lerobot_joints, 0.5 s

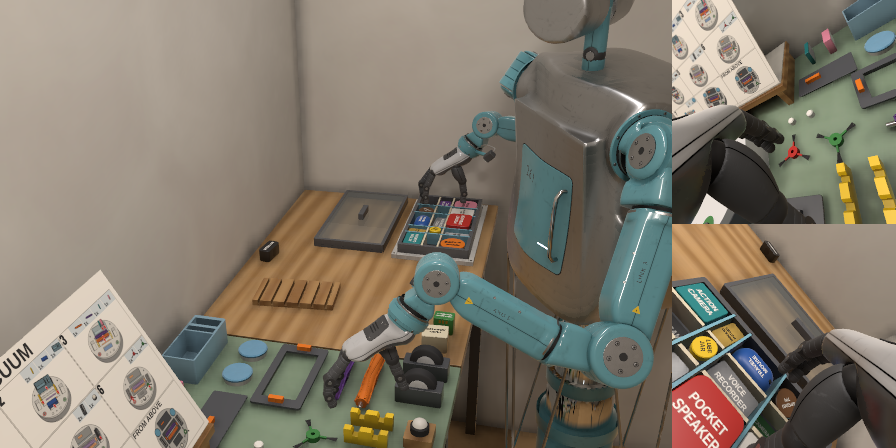R joints -49 10 62 121 64 -59 -26, 120 -541 861, -2 -1 -100, 94 -33 -1, 78, tips 15 0 125, 24 94 126, 7 93 125. L joints 27 25 -20 107 17 -84 25, 523 239 907, 0 0 -100, -100 0 0, 96, tips 15 12 123, 21 -106 124, 4 -106 125. Torso joints 344. Base. Camera 758 1203 1668, -18 -89 -43, -98 21 -3
{"right_j1.pos": -49.1, "right_j2.pos": 10.0, "right_j3.pos": 62.1, "right_j4.pos": 121.2, "right_j5.pos": 64.2, "right_j6.pos": -58.7, "right_j7.pos": -25.7, "right_grip.pos": 82, "right_thumb_x.pos": 14.8, "right_thumb_y.pos": 0.1, "right_thumb_z.pos": 124.5, "right_index_x.pos": 24.0, "right_index_y.pos": 93.6, "right_index_z.pos": 125.5, "right_middle_x.pos": 6.6, "right_middle_y.pos": 93.3, "right_middle_z.pos": 125.4, "left_j1.pos": 27.3, "left_j2.pos": 25.1, "left_j3.pos": -19.5, "left_j4.pos": 107.2, "left_j5.pos": 17.4, "left_j6.pos": -83.6, "left_j7.pos": 24.6, "left_grip.pos": 100, "left_thumb_x.pos": 15.2, "left_thumb_y.pos": 12.0, "left_thumb_z.pos": 123.1, "left_index_x.pos": 21.2, "left_index_y.pos": -105.6, "left_index_z.pos": 124.2, "left_middle_x.pos": 4.1, "left_middle_y.pos": -106.2, "left_middle_z.pos": 125.3, "t1.pos": 344.3, "forward.pos": 0.0, "left.pos": 0.0, "turn_left.pos": 0.0}

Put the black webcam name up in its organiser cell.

{"right_j1.pos": -36.8, "right_j2.pos": 27.0, "right_j3.pos": 48.1, "right_j4.pos": 118.3, "right_j5.pos": 56.4, "right_j6.pos": -62.0, "right_j7.pos": -26.6, "right_grip.pos": 82, "right_thumb_x.pos": 14.9, "right_thumb_y.pos": 0.8, "right_thumb_z.pos": 124.5, "right_index_x.pos": 24.0, "right_index_y.pos": 93.8, "right_index_z.pos": 125.5, "right_middle_x.pos": 6.6, "right_middle_y.pos": 93.5, "right_middle_z.pos": 125.4, "left_j1.pos": 27.3, "left_j2.pos": 25.1, "left_j3.pos": -19.5, "left_j4.pos": 107.2, "left_j5.pos": 17.4, "left_j6.pos": -83.6, "left_j7.pos": 24.6, "left_grip.pos": 100, "left_thumb_x.pos": 15.2, "left_thumb_y.pos": 11.9, "left_thumb_z.pos": 123.1, "left_index_x.pos": 21.2, "left_index_y.pos": -105.6, "left_index_z.pos": 124.3, "left_middle_x.pos": 4.1, "left_middle_y.pos": -106.1, "left_middle_z.pos": 125.3, "t1.pos": 344.3, "forward.pos": 0.0, "left.pos": 0.1, "turn_left.pos": 0.0}
